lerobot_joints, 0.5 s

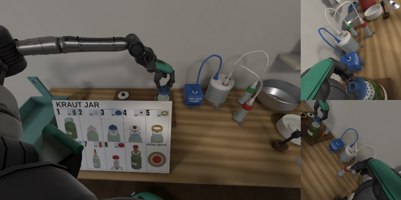R joints 93 78 -66 112 104 -74 -9, 447 -263 382, 1 0 -100, 71 70 1, 96, tips 15 -12 123, 21 106 124, 4 106 125, -13 107 122, -28 104 102. L joints 108 68 -111 111 90 -44 2, 497 214 215, 0 1 -100, -77 64 0, 17, tips 15 -31 124, 24 -65 125, 6 -62 126, -10 -43 56, -22 -42 51. Torso joints 300. Base. Head 30 42. Camera 102 41 577, 59 37 -72, 50 -87 -3
{"right_j1.pos": 93.4, "right_j2.pos": 77.8, "right_j3.pos": -66.3, "right_j4.pos": 111.9, "right_j5.pos": 104.3, "right_j6.pos": -74.5, "right_j7.pos": -8.9, "right_grip.pos": 100, "right_thumb_x.pos": 15.0, "right_thumb_y.pos": -12.0, "right_thumb_z.pos": 123.1, "right_index_x.pos": 21.1, "right_index_y.pos": 105.6, "right_index_z.pos": 124.2, "right_middle_x.pos": 4.0, "right_middle_y.pos": 106.3, "right_middle_z.pos": 125.3, "right_ring_x.pos": -12.5, "right_ring_y.pos": 106.7, "right_ring_z.pos": 121.6, "right_little_x.pos": -28.2, "right_little_y.pos": 104.4, "right_little_z.pos": 102.2, "left_j1.pos": 107.8, "left_j2.pos": 68.3, "left_j3.pos": -111.1, "left_j4.pos": 110.6, "left_j5.pos": 90.0, "left_j6.pos": -43.6, "left_j7.pos": 2.3, "left_grip.pos": 18, "left_thumb_x.pos": 14.8, "left_thumb_y.pos": -31.1, "left_thumb_z.pos": 124.5, "left_index_x.pos": 23.7, "left_index_y.pos": -64.6, "left_index_z.pos": 124.5, "left_middle_x.pos": 6.4, "left_middle_y.pos": -62.2, "left_middle_z.pos": 125.6, "left_ring_x.pos": -10.0, "left_ring_y.pos": -43.3, "left_ring_z.pos": 55.6, "left_little_x.pos": -21.9, "left_little_y.pos": -41.6, "left_little_z.pos": 50.6, "t1.pos": 300.2, "forward.pos": 0.0, "left.pos": 0.0, "turn_left.pos": 0.0, "pan.pos": 29.8, "tilt.pos": 42.5}

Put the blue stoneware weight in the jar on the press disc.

{"right_j1.pos": 93.5, "right_j2.pos": 77.8, "right_j3.pos": -66.1, "right_j4.pos": 111.8, "right_j5.pos": 104.4, "right_j6.pos": -74.7, "right_j7.pos": -8.8, "right_grip.pos": 100, "right_thumb_x.pos": 14.9, "right_thumb_y.pos": -12.0, "right_thumb_z.pos": 123.1, "right_index_x.pos": 21.1, "right_index_y.pos": 105.6, "right_index_z.pos": 124.3, "right_middle_x.pos": 3.9, "right_middle_y.pos": 106.3, "right_middle_z.pos": 125.3, "right_ring_x.pos": -12.6, "right_ring_y.pos": 106.7, "right_ring_z.pos": 121.6, "right_little_x.pos": -28.2, "right_little_y.pos": 104.3, "right_little_z.pos": 102.2, "left_j1.pos": 107.8, "left_j2.pos": 68.1, "left_j3.pos": -113.0, "left_j4.pos": 110.7, "left_j5.pos": 89.1, "left_j6.pos": -41.7, "left_j7.pos": 2.7, "left_grip.pos": 2, "left_thumb_x.pos": 14.4, "left_thumb_y.pos": -39.5, "left_thumb_z.pos": 122.2, "left_index_x.pos": 23.5, "left_index_y.pos": -63.0, "left_index_z.pos": 123.9, "left_middle_x.pos": 6.0, "left_middle_y.pos": -54.5, "left_middle_z.pos": 122.5, "left_ring_x.pos": -9.7, "left_ring_y.pos": -42.8, "left_ring_z.pos": 55.8, "left_little_x.pos": -21.4, "left_little_y.pos": -41.4, "left_little_z.pos": 51.0, "t1.pos": 298.9, "forward.pos": 0.0, "left.pos": 0.1, "turn_left.pos": 0.0, "pan.pos": 29.7, "tilt.pos": 42.4}
